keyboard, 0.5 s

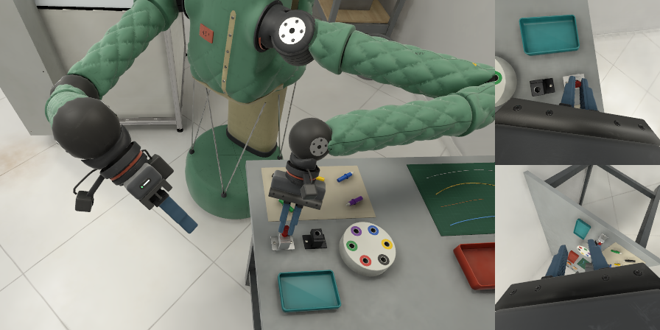R -74 501 278, 64 72 -29, -41 63 66, 39. L 131 657 356, -13 86 -49, -96 1 27, 10. Camera 725, 5 78 63, 100 -7 0

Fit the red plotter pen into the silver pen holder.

R> a1 L> f5 x10
